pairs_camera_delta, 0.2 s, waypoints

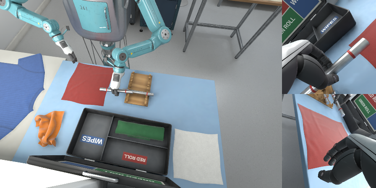R -463 -242 985, -2 48 88, 60 71 -38, 24, tips 15 27 125, 21 66 125, 4 66 125. L -147 -21 867, -3 46 89, 16 -87 46, 14, tips 15 -32 124, 19 -62 125, 4 -61 125. Base. Camera 1683, 3 -46 -89

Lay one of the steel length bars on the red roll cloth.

R: position x=+0 y=+0 z=+0 grip=+1 thumb thumb_x=+1 thumb_y=+0 thumb_z=+0 index index_x=+0 index_y=+0 index_z=+0 middle middle_x=+0 middle_y=+0 middle_z=+0 | L: position x=-26 y=-9 z=+2 rotation rx=+0.0 ry=+0.0 rz=+0.1 grip=-14 thumb thumb_x=+3 thumb_y=-30 thumb_z=-13 index index_x=+1 index_y=+20 index_z=-8 middle middle_x=+1 middle_y=+12 middle_z=-6 | base forward=+0 left=+0 turn_left=+0.0
